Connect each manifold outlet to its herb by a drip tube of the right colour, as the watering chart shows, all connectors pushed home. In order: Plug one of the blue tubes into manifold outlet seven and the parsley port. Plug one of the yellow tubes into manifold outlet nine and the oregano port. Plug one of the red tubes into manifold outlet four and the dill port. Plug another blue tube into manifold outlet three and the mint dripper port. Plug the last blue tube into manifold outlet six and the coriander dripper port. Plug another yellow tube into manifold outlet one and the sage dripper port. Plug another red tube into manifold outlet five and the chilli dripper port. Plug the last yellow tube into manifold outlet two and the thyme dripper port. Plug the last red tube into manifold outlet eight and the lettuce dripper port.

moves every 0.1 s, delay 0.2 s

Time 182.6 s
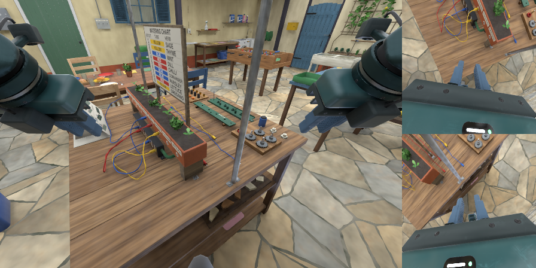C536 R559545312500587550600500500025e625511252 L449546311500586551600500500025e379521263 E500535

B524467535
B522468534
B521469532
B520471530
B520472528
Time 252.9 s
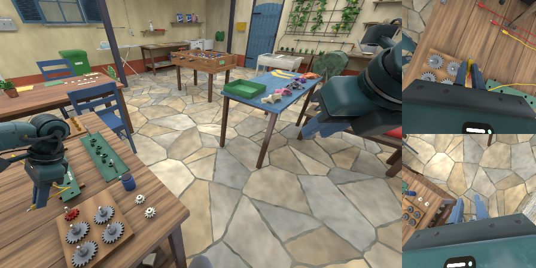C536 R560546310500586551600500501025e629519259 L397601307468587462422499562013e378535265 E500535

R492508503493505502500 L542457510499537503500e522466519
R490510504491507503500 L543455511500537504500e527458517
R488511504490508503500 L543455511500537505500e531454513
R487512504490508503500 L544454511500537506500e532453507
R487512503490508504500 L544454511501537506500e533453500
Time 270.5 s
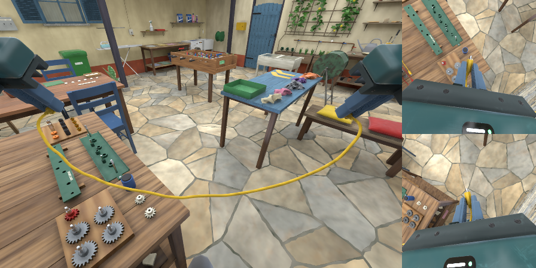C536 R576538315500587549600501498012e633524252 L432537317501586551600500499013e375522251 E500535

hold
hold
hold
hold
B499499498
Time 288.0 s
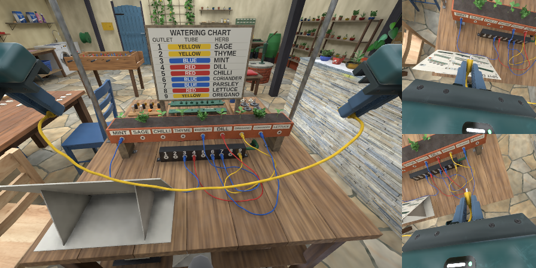C536 R577538315500587550600500499012e633524252 L431538317501586550600500499013e375522251 E500535

B505508501
B505509501
B505509501
B505510501
B505510501
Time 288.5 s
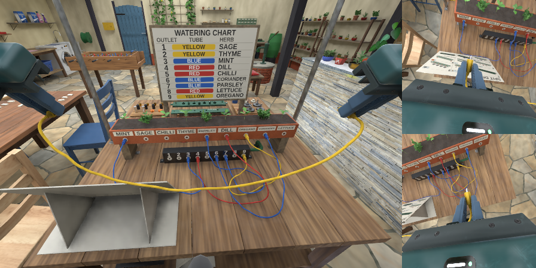C536 R577538315500587550600500499012e633524252 L431538317501586550600500499013e375522251 E500535

B505510501
B505509500
B506509501
B506510501
B505510501
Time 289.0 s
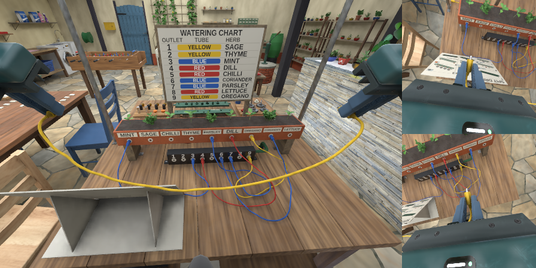C536 R577538315501587550600500499012e633524252 L431538317501586550600500499013e376522251 E500535

B505510500
B505509501
B505508501
B504508501
B504508500
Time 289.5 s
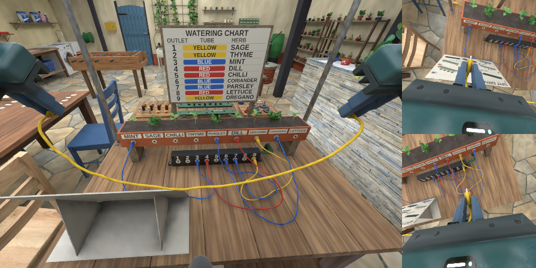C536 R577538315501587550600500499012e633524252 L431538317501586550600500499013e375522251 E500535

B504507500
B503506501
B503506501
B503505500
B502504500
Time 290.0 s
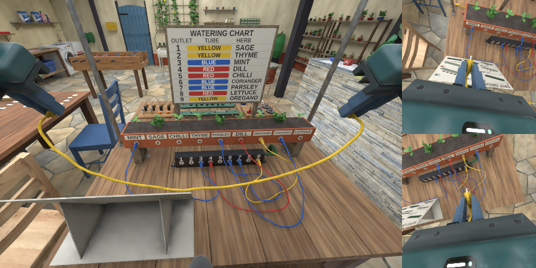C536 R577538315501587550600500499012e633524251 L431538317501587550600500499013e376522251 E500535

B502503500
B501503501
hold
hold
hold
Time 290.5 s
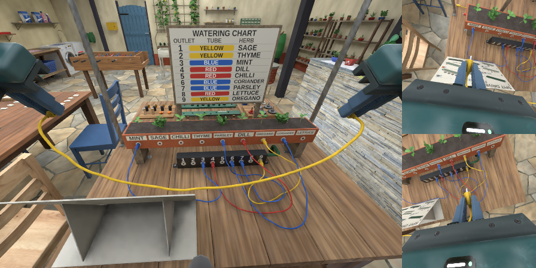C536 R577538315500587550600500499012e633524252 L431538317501586550600500499013e375522251 E500535

hold
hold
hold
hold
hold
hold
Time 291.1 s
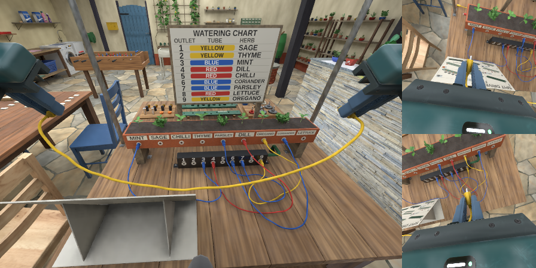C536 R577538315500587550600500499012e633524252 L431538317501586550600500499013e375522251 E500535

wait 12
R500500507 L500500506
R499500517 L499500514
R498500532500499500500 L498500526500499500500
R497499544500498500500 L498500535500498500500
R497499555500498500500 L497499545500498500500
R496499562500498500500e479488533 L497499551500498500500e516488525
R494500564500498500500e475488534 L496500552501498501500e517488526
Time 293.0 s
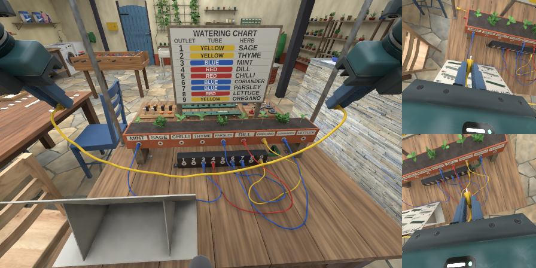C536 R576538327500587550600500501012e630522258 L431538326500587550600500501013e378520256 E500535

R491501560501498500500e474490534 L497501549501498501500e518491526
R482506546501498500500 L497505540501498500500e515495522
R473512531 L498510530
R461519511501499500500 L498516517501499500500
R451524496 L498520507
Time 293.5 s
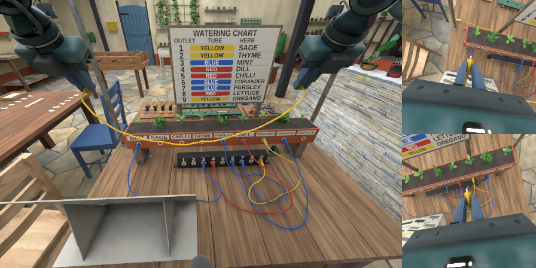C536 R572539356498587549600500504012e617517275 L430538351498587549600500504013e386515269 E500535

R445528487e483499516 L499523500
R443530484e480498517 L499524498
R443531482e476499519 L499525498
R443531482e472500520 L499525498
R443530482e468501521 L500526498
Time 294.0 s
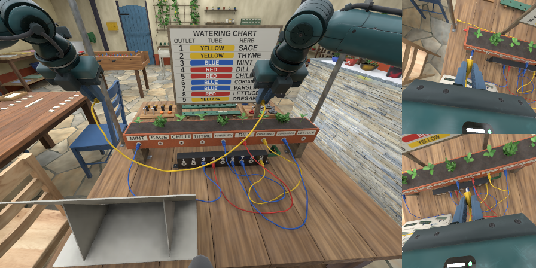C536 R547552356498587550600500505012e608517285 L429549356497586550600500505013e386519271 E500535

R443530483e463502522 L499525498
R443530483e459504522 L499525498
R443531483e456505520 L499525498
R444531483e453508518 L499525498
R446531484e451510515 L499524498
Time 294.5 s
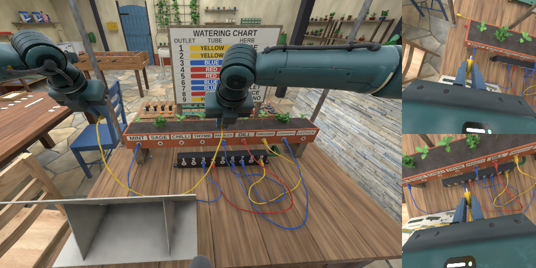C536 R517568347498587549600500505012e590518297 L428562355497586550600500505013e383524269 E500535

R452532488e454514512 L500521498
R460533495e461517509 L500518498
R472536504e471520507 L500512499
R482538511e479523506 L500507499
R492540518e487525505 L500503500
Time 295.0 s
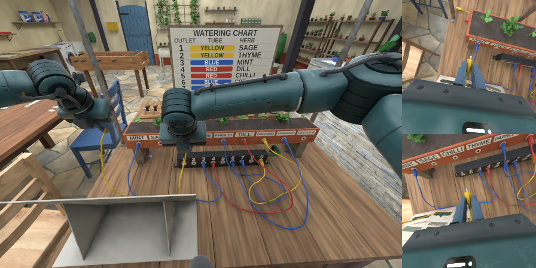C536 R491584341498587549600500504012e566524304 L428573354497586550600500505013e382528269 E500535

R497541522e490526504
R499541523e492527503
R499541523e490527502
R499541523e489527501
R499541523e488527499
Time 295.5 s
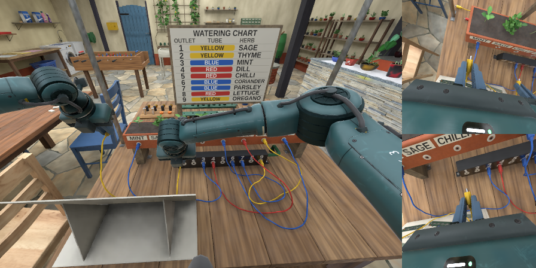C536 R486605350498587549600500504012e557537306 L428576354497586550600500505013e382528269 E500535

R499541523e485529498
R499540523501499500500e486530496
R499536521e484527495
R499531518
R499522512
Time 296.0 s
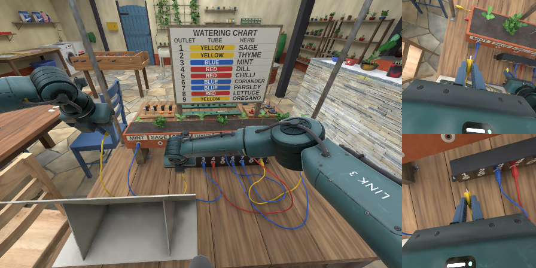C536 R485627362498587549600500505012e550552306 L428575354497586550600500505013e382528269 E500535

R500514508
R501506504
hold
R499500500
hold
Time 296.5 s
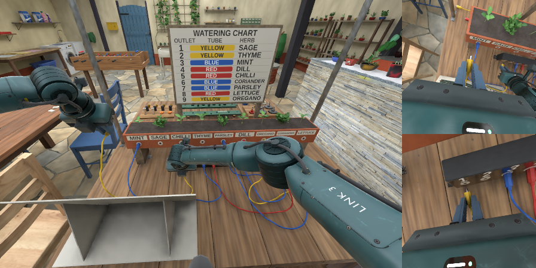C536 R485637368498587550600500505012e545560303 L428575354497586550600500505013e382528269 E500535

hold
hold
hold
R500500503499500500500
R499500507499501501500
R499500508
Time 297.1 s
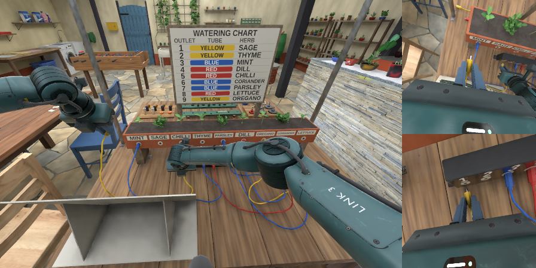C536 R485637368497587550600500505012e545560303 L428575354497586550600500505013e382528269 E500535

R499500508
R499500509
R499500510
R499500513500499500500
R499500516
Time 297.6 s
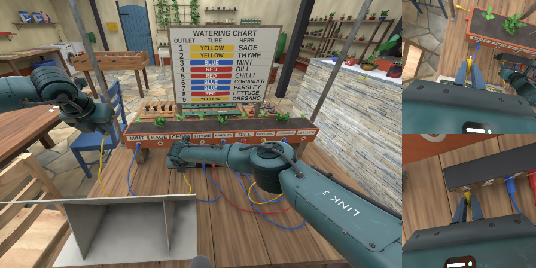C536 R484637372498587548600501504012e541562303 L428575354497586550600500505013e382528269 E500535

R499500520
R499500522
R499500519
hold
R499500517
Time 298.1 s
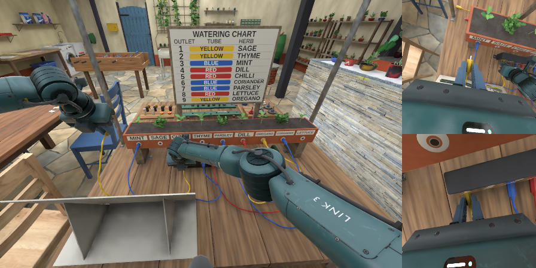C535 R484638375498589545600500504013e535565301 L428575354497586551600500505013e381528270 E500535

R499499514
R499499510
R500499504
R500499501
R500499499
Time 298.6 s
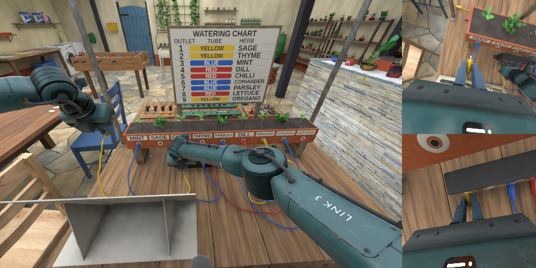C536 R484638374498589546600500505012e537564301 L428575354497586550600500505013e381528269 E500535

hold
hold
hold
R499499499500500500512
hold
hold
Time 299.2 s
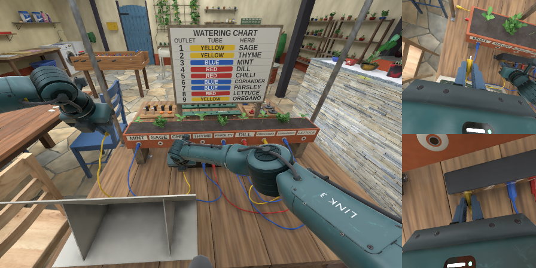C536 R485638374497587549600501505012e540563301 L428575354497586550600500505013e382528269 E500535

hold
R501497499
R501492496e507489504
R501483491
R501474485
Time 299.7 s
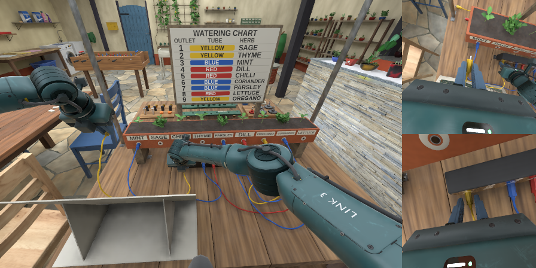C536 R485637373497587548600501505024e540563302 L428575354497586550600500505013e382528269 E500535

R501465481
R502458477
R502454475e520464506
R502452474e517462503 L500500499
R502452474
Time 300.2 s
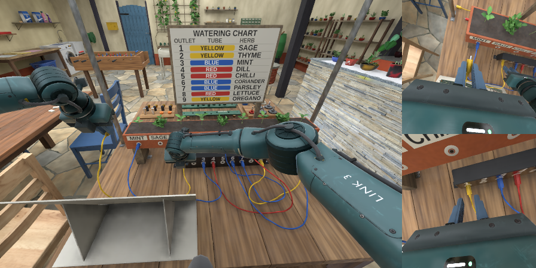C536 R485622365497587549600501505024e550551306 L428576354497586550600500505013e382528269 E500535

R502452473
R502453474
R502453474e510470496 L501500500
R506457477e512471495 L506501501
R513463480e518475494 L513503502
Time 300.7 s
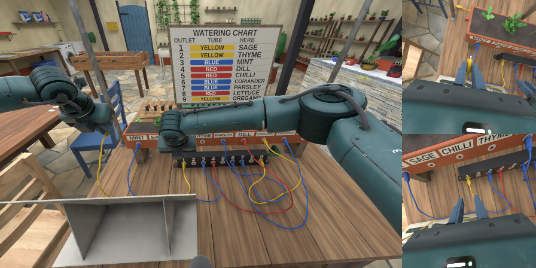C536 R486597351497587549600501505024e559533306 L428575354497586550600500505013e382528269 E500535

R524473486 L524507504
R536483493 L536510507
R544491499 L545513509
R549497502e546497490 L549515510500501500500e529495533
R546500502e542498489 L546518512e531497531
